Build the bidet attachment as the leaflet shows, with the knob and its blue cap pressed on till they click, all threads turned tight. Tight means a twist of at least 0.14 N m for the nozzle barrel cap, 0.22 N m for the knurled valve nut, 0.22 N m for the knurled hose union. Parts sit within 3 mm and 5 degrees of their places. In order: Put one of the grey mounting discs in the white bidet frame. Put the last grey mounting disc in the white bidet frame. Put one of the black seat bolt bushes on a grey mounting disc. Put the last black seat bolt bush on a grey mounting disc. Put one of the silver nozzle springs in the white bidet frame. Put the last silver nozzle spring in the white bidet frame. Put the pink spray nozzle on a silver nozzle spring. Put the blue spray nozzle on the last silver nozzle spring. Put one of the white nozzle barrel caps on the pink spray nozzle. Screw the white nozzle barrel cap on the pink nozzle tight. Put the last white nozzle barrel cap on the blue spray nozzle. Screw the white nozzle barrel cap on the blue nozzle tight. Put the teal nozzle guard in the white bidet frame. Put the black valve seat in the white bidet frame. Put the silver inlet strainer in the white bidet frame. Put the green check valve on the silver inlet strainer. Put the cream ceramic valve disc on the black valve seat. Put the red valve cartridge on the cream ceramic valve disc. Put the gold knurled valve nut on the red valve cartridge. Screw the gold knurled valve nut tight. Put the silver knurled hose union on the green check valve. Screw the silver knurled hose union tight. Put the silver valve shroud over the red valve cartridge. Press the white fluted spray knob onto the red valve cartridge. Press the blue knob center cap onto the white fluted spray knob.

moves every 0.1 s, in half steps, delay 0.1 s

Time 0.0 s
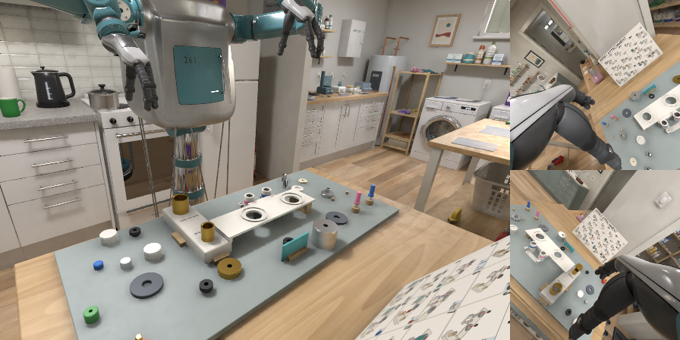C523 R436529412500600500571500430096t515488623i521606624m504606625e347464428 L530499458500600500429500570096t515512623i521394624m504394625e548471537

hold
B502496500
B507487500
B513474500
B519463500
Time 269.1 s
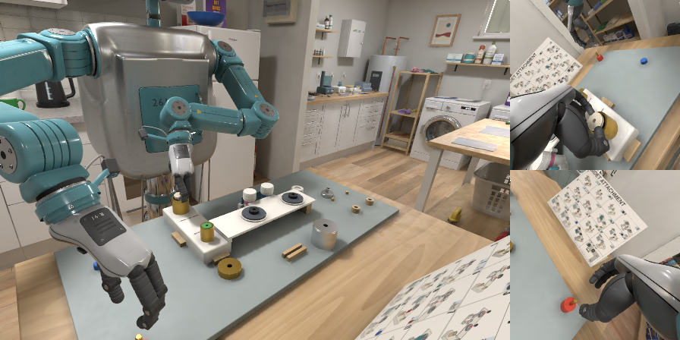C523 R465578316501600499587498451043t515518624i524576626m507576625e379519359 L458589406499600499457500590015t517474606i517433607m506455564e508550471

hold
hold
Lt500499500i501502500
Lt500499500i500501500
Lt500501500i500499500
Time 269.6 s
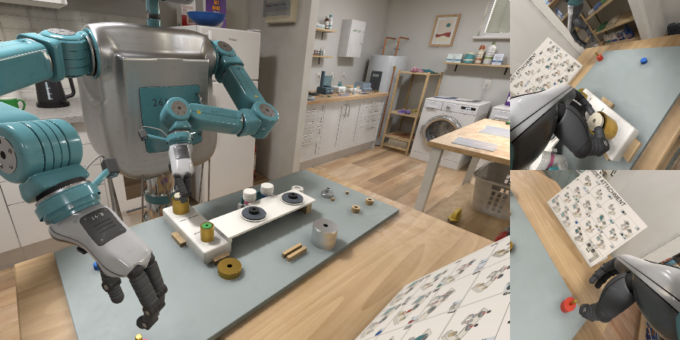C523 R465578316501600499587498451043t515518624i524576626m507576625e379519359 L458589406499600499457501590015t517474607i518433607m506455564e508551471

Lt500502500i500498500
Lt500503500i500498500
Lt499503500i499497500
Lt499505500i499496500
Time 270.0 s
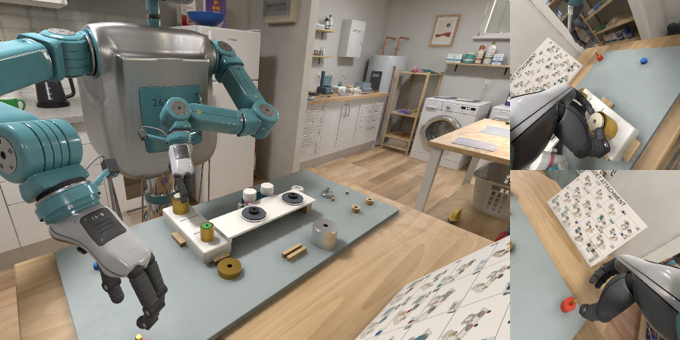C523 R465578316501600499587498451043t515518624i524576626m507576625e379519359 L458589406499600499457501590019t517477607i517431607m506455564e508551471

Li499495500
Lt500504500i500497500
Lt500502500i500499500
Lt500499500i500501500m500501504
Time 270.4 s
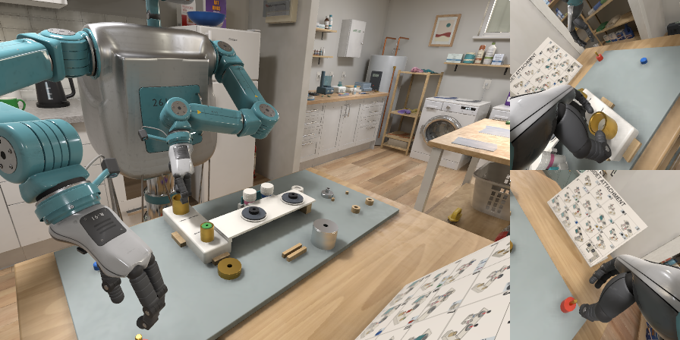C523 R465578316501600499587498451043t515518624i524576626m507576625e379519359 L458589406499600499457500590025t516481607i516426607m506455564e508551471

Lm500500506
Lm500501507
Lm500500506
L500498500
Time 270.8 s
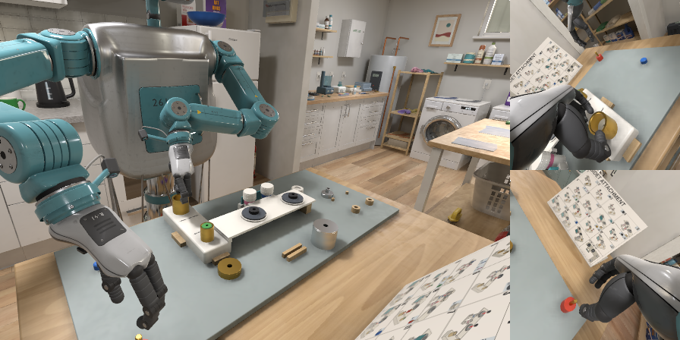C523 R465578316501600499587498451043t515518624i524576626m507576625e379519359 L458589406499600499457500590024t516480607i517427607m506456571e508551471

L500496500
L500492500
L500490500
L500490500
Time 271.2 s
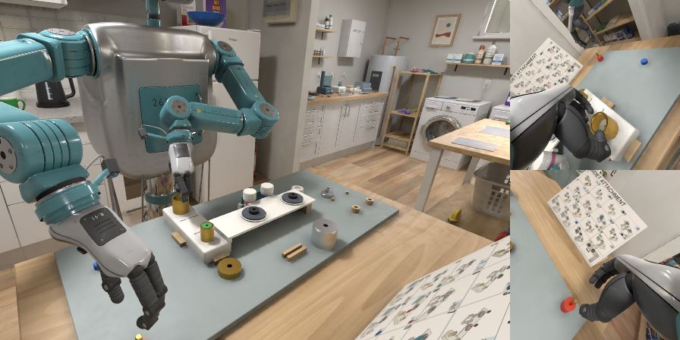C523 R465578316501600499587498451043t515518624i524576626m507576625e379519359 L458588406499600499457501590023t516480607i517427607m506456574e508550471

L500494500m500500501
hold
L500498500
hold
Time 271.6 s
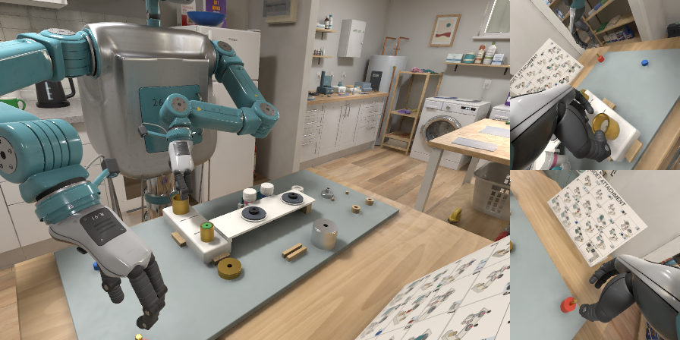C523 R465578316501600499587498451043t515518624i524576626m507576625e379519359 L458587406499600499457500590023t516480607i517427607m506456574e508550470

L500500500
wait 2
R501514499 L515492507500504500500
R503528500 L534482515500510500500
R503536500 L555478522500516500500
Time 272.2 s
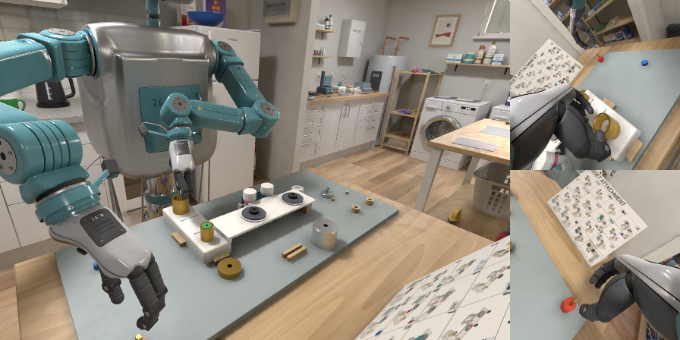C523 R465578316502600499587498451043t515518624i524576626m507576625e379519359 L458586406499600499457500590023t516480607i517427607m506456574e509550471

R501538501500500497500e504510501 L570480529500520500500e574472556
R500530500 L583484537500524500500
R500516500 L593486541500526500500
L596488544500528500500
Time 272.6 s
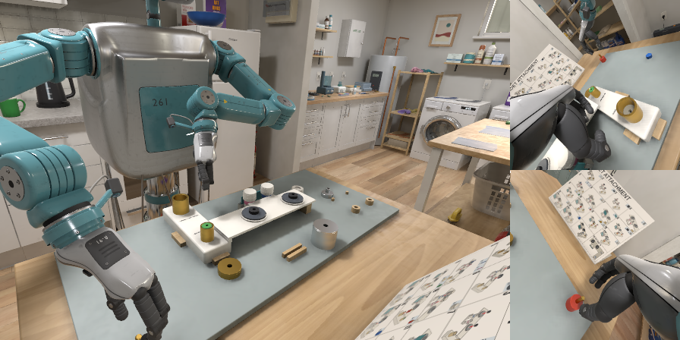C523 R465586316503600499587497451043t515518624i524576626m507576625e380521360 L474582413499600499472501596023t516480607i517427607m506456574e524544483

R500502500 L597488543500528500500
L597490543501526501500
L596490541500526500500e540450598
L597492543500526500500
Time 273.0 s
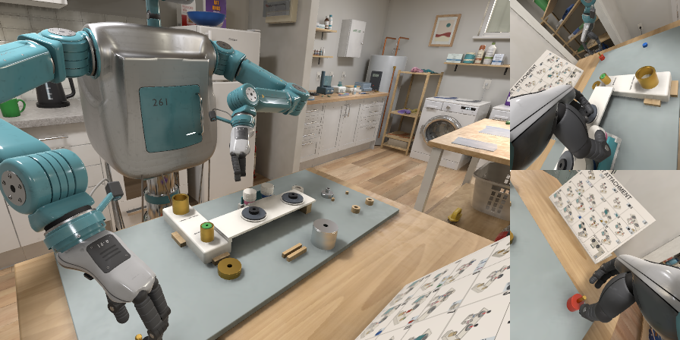C523 R465587316503600499587497451043t515518624i524576626m507576625e380522360 L495579422499600499492501600023t516480607i517427607m506456574e537536505

L597492542500526500500
L597494542500526500500
L597494543500528500500
L597496543500528500500
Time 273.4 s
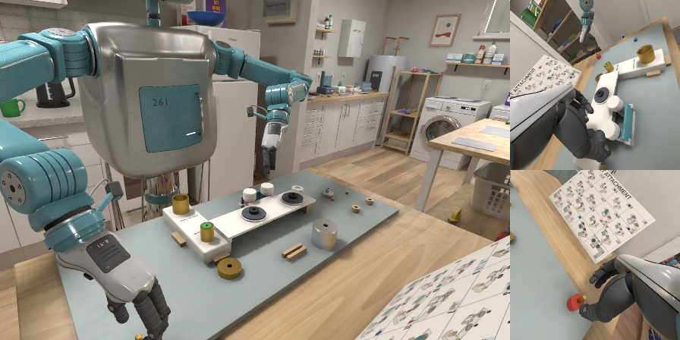C523 R465587316503600499587497451043t515518624i524576626m507576625e380522360 L513578430499600499510501600023t516480607i517427607m506456574e542527524

L597496543500528500500
L596498541501528499500
L596500541501528499500
L596502544500528500500
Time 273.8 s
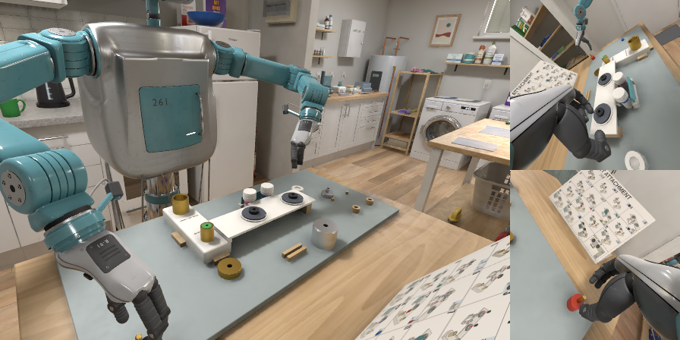C523 R465587316503600499587497451043t515518624i524576626m507576625e380522360 L537577440499600499532501595023t516480607i517427607m506456574e542522533

L594504542500526500500
L583506537499524499500
L567508529499520499500
L548512521501516499500
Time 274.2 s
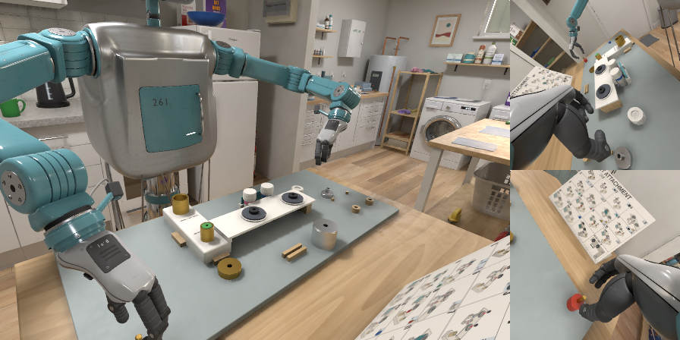C523 R465587316503600499587497451043t515518624i524576626m507576625e380522360 L557577449499600498550502587023t516480607i517427607m506456574e542523532

L531512512501510499500
L514508506
hold
hold
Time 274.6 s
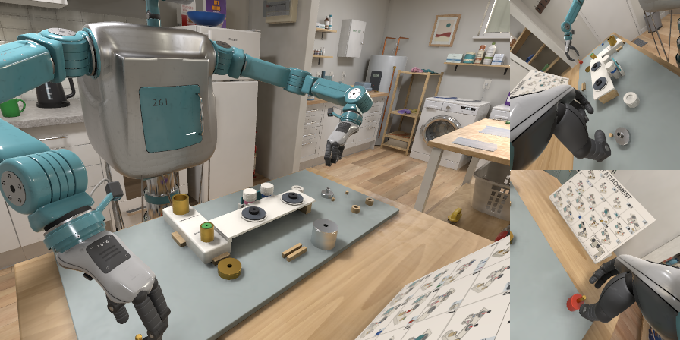C523 R465587316503600499587497451043t515518624i524576626m507576625e380522360 L565579452499600498556502582023t516480607i517427607m506456574e542525529

hold
hold
R500508500
R500518500
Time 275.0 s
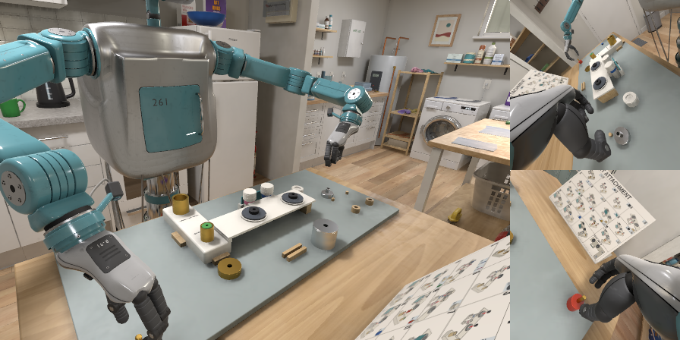C523 R465587316503600499587497451043t515518624i524576626m507576625e380522360 L565579452499600498556502583023t516480607i517427607m506456574e542525529

R500530500
R500536500499500501500
R501538501
R500538500
